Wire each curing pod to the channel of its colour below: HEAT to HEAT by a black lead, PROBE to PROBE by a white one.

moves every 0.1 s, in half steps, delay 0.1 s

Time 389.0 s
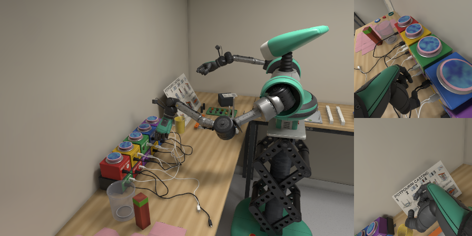C525 R533633702428547448451518585016t517525607i517569608m507544574r490540566l479539560e660627725 L470687587484592537542472587012t517472607i517434607m507456573r490460563l478461557e553652537

L534434490520522522500r500500502l500500501
L532432494522522523500
L530432498520524522500
L529434501520524522500l501500501
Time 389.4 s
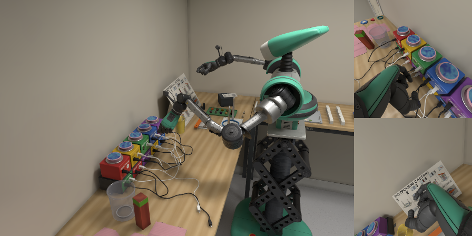C525 R533633702428547448451518585016t517525607i517569608m507544574r490540566l479539560e660627725 L477673585476582553559469574015t517474606i517432607m506456574r490460565l478460559e559653519

L528434503520522522500
L529434504522522523500e531484444
L529434504521524524500
L528436503519524523500
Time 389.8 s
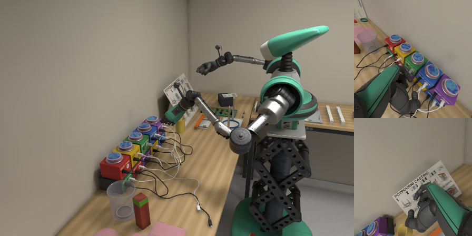C525 R533633702428547448451518585016t517525607i517569608m507544574r490540566l479539560e660627725 L483658587474568568576471558015t517474606i517432607m506456574r490460566l479461560e566651507

L527436505520522522500
L527434505520522522500
L524438506518518518500
L522444505513514514500
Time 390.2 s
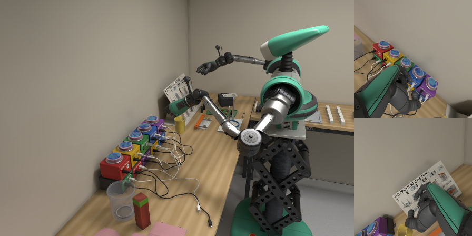C525 R533633702428547448451518585016t517525607i517569608m507544574r490540566l479539560e660627725 L489643588476553581589479541015t517474606i517432607m506456574r490460566l479461560e572647498

L516458504507508508500
L510474503
L504486502
hold
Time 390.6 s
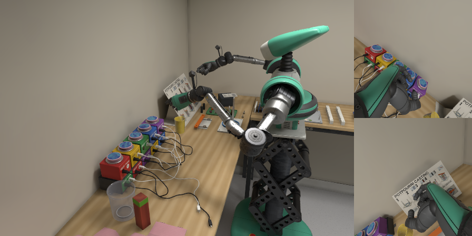C525 R533633702428547448451518585016t517525607i517569608m507544574r490540566l479539560e660627725 L493634589478547586593483534015t517474606i517432607m506456574r490460566l479461560e574645495

hold
hold
hold
B500503501
B501509503
